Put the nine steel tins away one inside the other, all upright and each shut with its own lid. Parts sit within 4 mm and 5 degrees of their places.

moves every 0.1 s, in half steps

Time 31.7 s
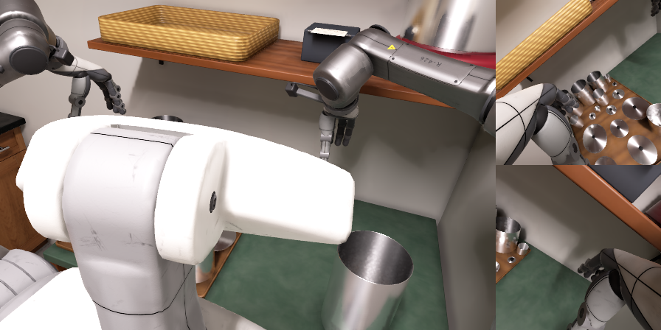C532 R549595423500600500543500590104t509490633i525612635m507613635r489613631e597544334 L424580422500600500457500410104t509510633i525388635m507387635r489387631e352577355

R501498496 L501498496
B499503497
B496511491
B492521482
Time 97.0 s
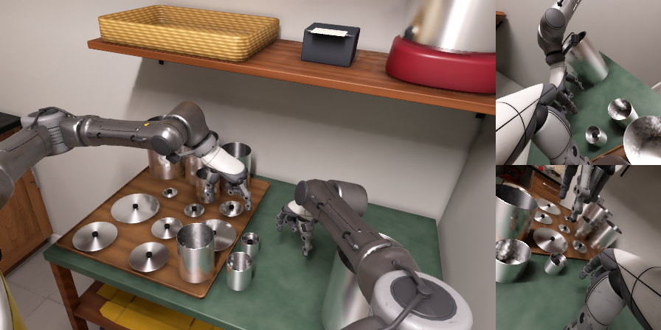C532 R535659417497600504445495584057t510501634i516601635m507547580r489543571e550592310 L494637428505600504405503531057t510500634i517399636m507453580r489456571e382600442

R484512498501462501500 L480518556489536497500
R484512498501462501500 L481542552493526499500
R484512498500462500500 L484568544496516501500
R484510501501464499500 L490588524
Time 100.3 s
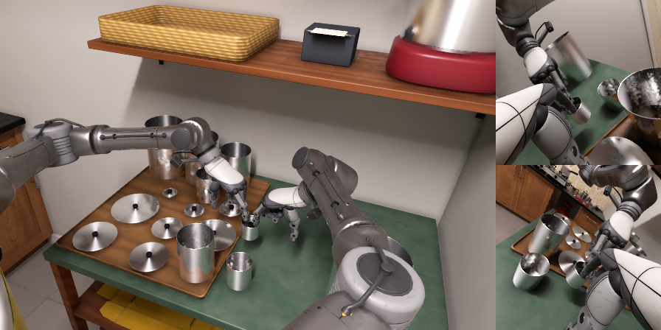C532 R523652417495600504415494552058t510501634i516603635m507547580r489543571e545592318 L494652435506600497415507552059t510500634i516397635m507453580r489456571e384608441

R470486401501536501500e577466385 L493484439500536500500i501508502
R467494395501538501500i500492501e563464390 L493492433500538500500
R465498402500534503500e544460408 L493496439499536501500
R467502415500530503500e530464428 L493500448499532501500i500508501
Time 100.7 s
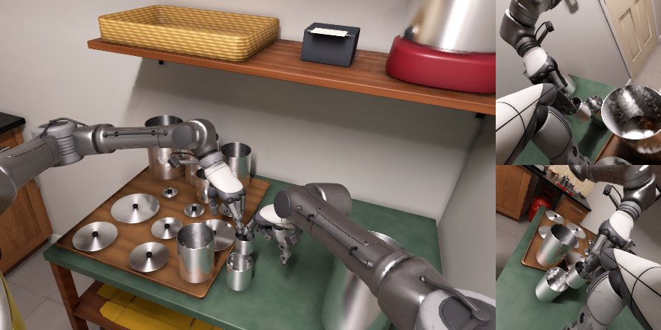C532 R517650398497600505431494572058t510501634i516603635m507547580r489543571e558583296 L493650422505600495431507572058t510500634i516397635m507453580r489456571e388608441

R475498438500522503500e519472448 L496498462500524500500
R482500456500514503500i500491501 L497498475500516500500i500509501
R490498476500508503500 L499496487
Ri500491502
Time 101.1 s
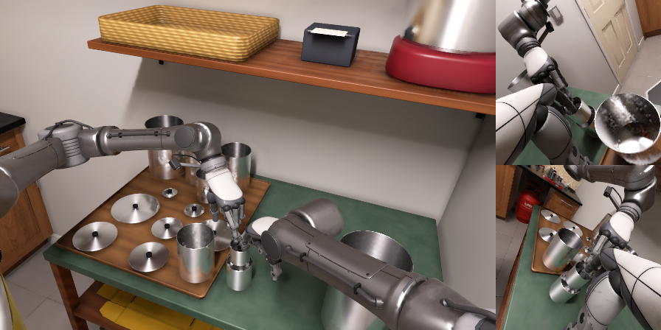C532 R513650389496600506440493580058t510501634i516603635m507547580r489543571e561579288 L492650417505600495440507580058t510500634i516398635m507453580r489456571e391609441

Li501509501
L497498500
Ri501491501
R500502494 L497500500
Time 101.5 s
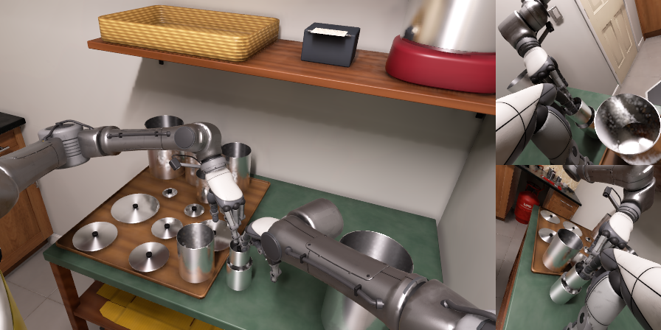C532 R512650389496600506440493580058t510501634i516602636m507547580r489543571e561579287 L492650417504600494440507580058t510500634i517398636m507453580r489456571e391609441

R500510494 L497508500
R500522494 L497520500
R500536494i500490500 L499534499
R500546494 L499544499i500509500e503518494
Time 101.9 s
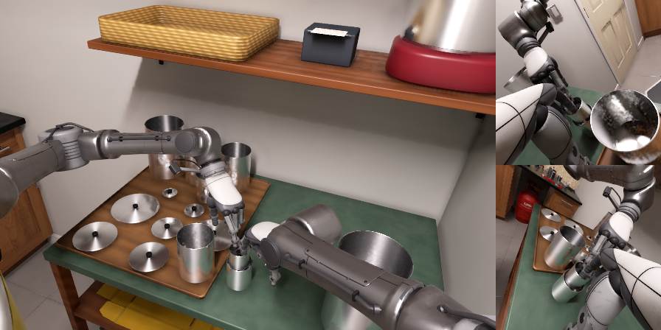C532 R512654389496600506440493580057t510501634i517602636m507547580r489543571e561582288 L492654416504600494440507580058t510500634i517398636m507453580r489456571e390611440

R500548494 L499548501
R501546493 L499544501
R503544494i500491501 L497540500
R500536494 L497534500i500510501
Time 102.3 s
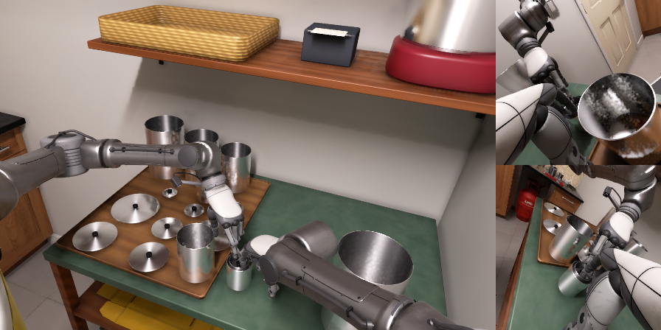C532 R512664389496600506440493580057t510501634i516602635m507547580r489543571e560588289 L492664416504600494440507580058t510500634i516397635m507453580r489456571e390615439

R500526494 L497524500
R503518494 L500514500i500510502
R503512494 L500510500i500510502
R501508496i500491502 L499508501
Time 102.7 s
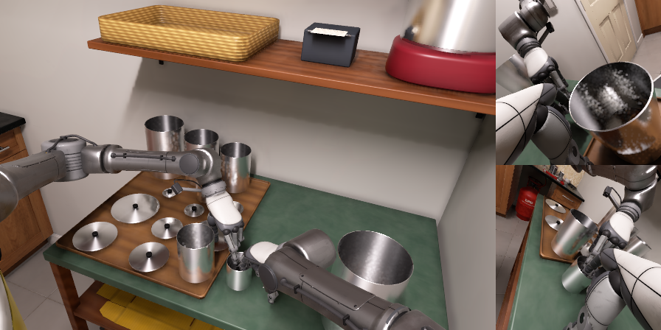C532 R512668389496600506440493580057t510501634i516602635m507547580r489543571e560592289 L492668416504600494440507580058t510500634i516398635m507453580r489456571e390618438

Li500510501
hold
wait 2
R499502496 L500498497
R497502500 L501498496
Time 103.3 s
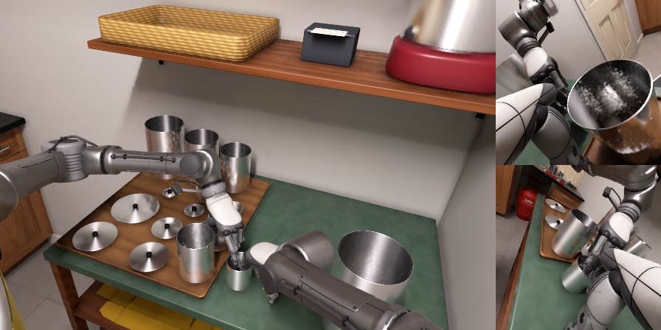C532 R512669390496600506440492580057t510501634i516601636m507547580r489543571e560592289 L492669416504600494440507580057t510500634i516399636m507453580r489456571e390618438

R496500501 L503498494
R496500501i501492500 L503500494
Ri501494500 Li501506501
L500498497i501504501
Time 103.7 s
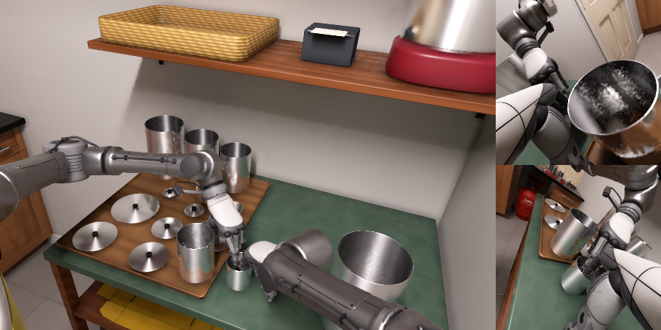C532 R512669391496600506440492580055t510501634i517597636m507547580r489543571e559592290 L493669415504600494440507580056t510500634i516403636m507453580r489456571e391618438

Ri500498500 Li501503500
Li500502500
Ri500499500 Li500501500
Ri500499500 Li500501500
Ri499500500 Li500499500
Ri500501500 L500498497
Ri500501500 Li500499500
Ri500501500 Li500498500
Ri500502500
hold
Li500498499
Ri500502499
R497496497i500503499 L500496497i500497499
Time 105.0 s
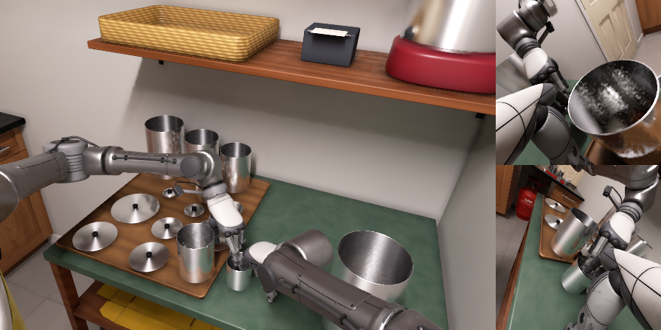C532 R512669390496600506440493580056t510501634i516600636m507547580r489543571e560592290 L493669415504600495440507580057t510500634i516400635m507453580r489456571e391618438

R497488497 L500488497
R497476497 L500476497i500497500
R499462499i500501500e501470501 L499460496i500499500
R500452497i500499500 L497452497i500501500
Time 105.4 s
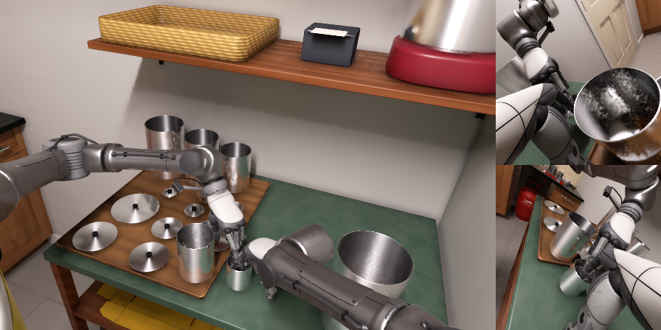C532 R511665390496600506440493580058t510501634i516603635m507547580r489543571e560589290 L493665415504600494440507580058t510500634i516397635m507453580r489456571e391616439

R500456497 L499456499
R499466496 L500468497
R497482497 L500482497
L500492497
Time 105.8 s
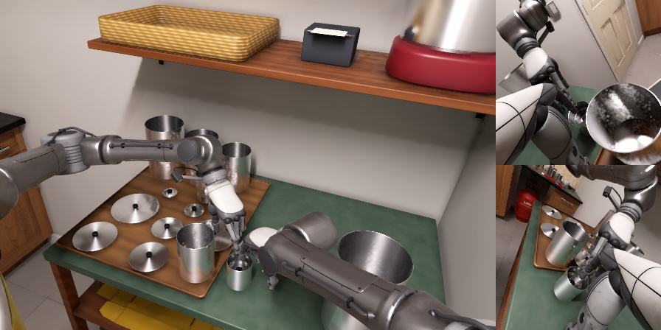C532 R512658390496600506440493580057t510501634i516602635m507547580r489543571e560584289 L493658415505600495440507580058t510500634i516398635m507453580r489456571e391613440

hold
R500498497
R501496496 L497498500i500503500
R507484496499500499500 L491498511500494500500t501497499i500507500
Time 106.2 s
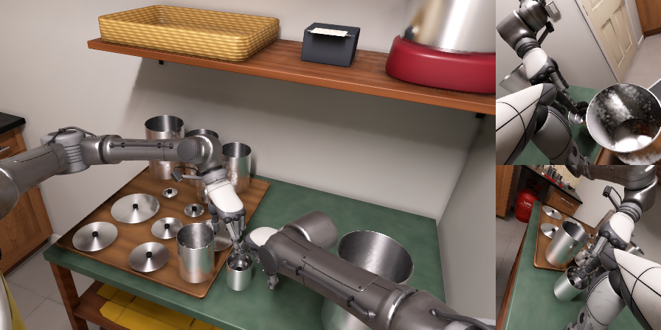C532 R512658390496600506440493580057t510501634i516602635m507547580r489543571e560584289 L493658416504600495440507580057t510500634i516400635m507453580r489456571e391613440

R516470496 L483500523501488501500t501494500i500509497
R527448493499500499500 L470500541501478501500t502491497i500510493
R535432490499500499500 L460500553501472501500t502490494i500510491
R542420492497500497500 L453502563500466503500t502490491i500509492
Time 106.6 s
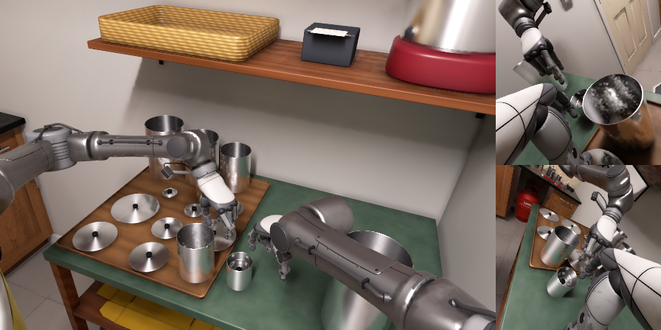C532 R518647389497600505440494580057t510501634i516602635m507547580r489543571e561578286 L486658426504600496427506568037t513488630i517415627m507453580r489456571e383611440

R547416490e500452486 L451502568500464503500t502491491i500509495e439478498
R550412490496500499500 L450504569501464501500t502490494i501510498
R550410490494500497500 L450506569501464501500t502491498i501506500
R547414490 L450506569501464501500i501505500
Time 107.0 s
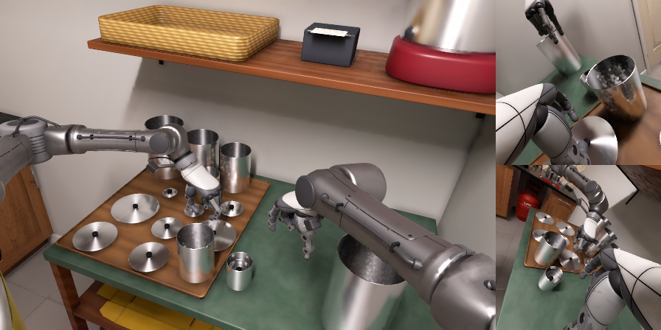C532 R528629388499600502440497580057t510501634i516602635m507547580r489543571e561568282 L476660441504600496412505547021t515476623i517425624m507453580r489456571e369606439

R544420490496500499500 L451506570501462501500t501496500i501504500
R538432490496500499500e494470500 L451508568501462501500t500496500
R531446492 L451510568501464501500t501496500i500502500
R523462494499500499500 L450512569503464503500t500498499i500502499
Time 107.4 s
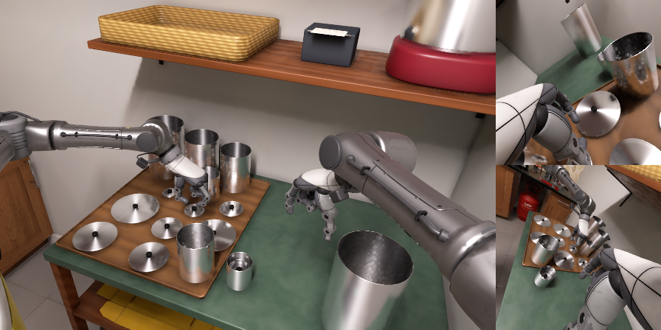C532 R536616386500600501440499580057t510501634i516602635m507547580r489543571e560562280 L466662456503600498403504522014t516471623i518429624m507453580r489456571e359602437

R513476496499500499500 L451512568503464503500t501494498i501507498m500500498r500500499
R507486496 L453512569503464503500t500498500i500501500m499500500r500500501
L451514568501464501500t500495499i500503499m500500499r500500499
R500498497 L451516568501464501500t500501501i499496501m500500501r500500501e483490494
